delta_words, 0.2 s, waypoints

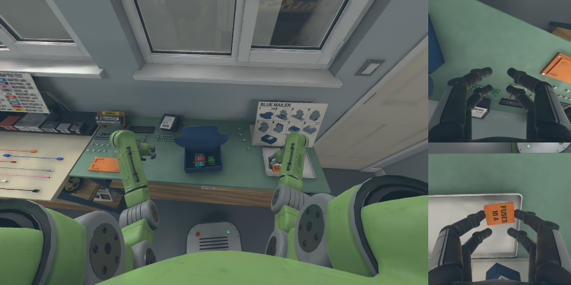R 375 788 367, 0 100 0, -100 0 5, 46, tips 18 -30 146, 18 32 147, -18 22 145, -18 -23 145. L -376 712 391, -6 97 25, -97 0 -23, 26, tips 18 21 147, 18 -21 147, -18 -21 147, -18 21 146. Base. Camera 854, 0 83 56, 100 0 0

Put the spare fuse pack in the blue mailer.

R left 32 up 19 away 5 cw 8 close 15t500506499i500493499m500502501r500499500 L near 1 tipaway 0 open 1i500500500m500500500r500500500 B500500500
